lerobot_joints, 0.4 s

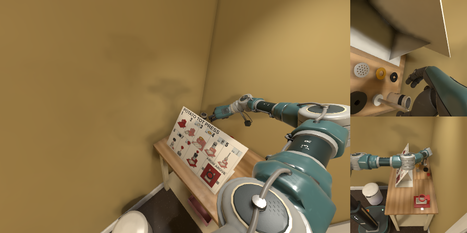R joints 72 101 -99 68 -29 46 50, 373 -685 182, 39 -40 -83, 59 80 -11, 60, tips 15 9 124, 23 84 125, 6 84 125, -10 40 66, -21 39 59. Torso joints 781. Base. Camera 113 -66 712, 57 -52 -64, -68 -73 0
{"j1.pos": 72.1, "j2.pos": 100.6, "j3.pos": -99.5, "j4.pos": 68.0, "j5.pos": -29.4, "j6.pos": 45.5, "j7.pos": 50.0, "grip.pos": 63, "thumb_x.pos": 14.9, "thumb_y.pos": 9.4, "thumb_z.pos": 124.3, "index_x.pos": 23.5, "index_y.pos": 84.3, "index_z.pos": 125.2, "middle_x.pos": 5.9, "middle_y.pos": 84.5, "middle_z.pos": 124.9, "ring_x.pos": -9.5, "ring_y.pos": 40.0, "ring_z.pos": 65.8, "little_x.pos": -21.2, "little_y.pos": 38.7, "little_z.pos": 59.2, "t1.pos": 780.6, "forward.pos": 0.0, "left.pos": 0.0, "turn_left.pos": 0.0}

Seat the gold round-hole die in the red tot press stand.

{"j1.pos": 67.9, "j2.pos": 88.6, "j3.pos": -112.3, "j4.pos": 56.9, "j5.pos": 5.4, "j6.pos": 45.1, "j7.pos": 55.9, "grip.pos": 63, "thumb_x.pos": 14.9, "thumb_y.pos": 9.8, "thumb_z.pos": 124.1, "index_x.pos": 23.4, "index_y.pos": 84.5, "index_z.pos": 125.2, "middle_x.pos": 5.9, "middle_y.pos": 84.6, "middle_z.pos": 124.9, "ring_x.pos": -9.6, "ring_y.pos": 40.0, "ring_z.pos": 66.3, "little_x.pos": -21.2, "little_y.pos": 38.6, "little_z.pos": 59.1, "t1.pos": 780.6, "forward.pos": 0.1, "left.pos": 0.1, "turn_left.pos": 0.0}
